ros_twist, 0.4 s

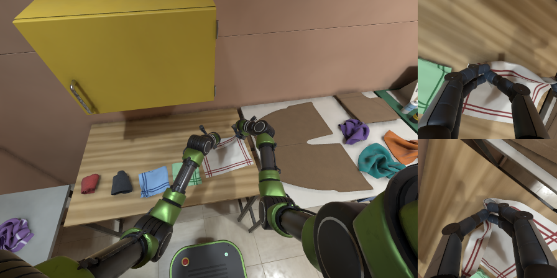R 681 -263 853, 38 6 -92, -69 -64 -33, 0, tips 0 -6 142, 12 8 145, -12 7 144. L 619 -85 875, 44 6 -90, 37 -92 11, 0, tips 0 3 143, 12 -4 144, -12 -7 146. Base. Head -9 54. Camera 106 -12 1654, 57 -9 -82, -15 -99 0

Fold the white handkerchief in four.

right_twist: {linear: {x: 0.034, y: 0.002, z: -0.035}, angular: {x: -0.01, y: -0.02, z: 0.01}}
right_gripper: {position: 0.000}
right_thumb: {thumb_x: 0.000, thumb_y: 0.000, thumb_z: 0.000}
right_index: {index_x: 0.000, index_y: 0.000, index_z: 0.000}
right_middle: {middle_x: 0.000, middle_y: 0.000, middle_z: 0.000}
left_twist: {linear: {x: 0.031, y: -0.003, z: -0.009}, angular: {x: -0.01, y: -0.07, z: 0.00}}
left_gripper: {position: 0.000}
left_thumb: {thumb_x: 0.000, thumb_y: 0.000, thumb_z: 0.000}
left_index: {index_x: 0.000, index_y: 0.000, index_z: 0.000}
left_middle: {middle_x: 0.000, middle_y: 0.000, middle_z: 0.000}
cmd_vel: {linear: {x: 0.000, y: 0.000}, angular: {z: 0.000}}
head: {pan: 0.00, tilt: 0.00}
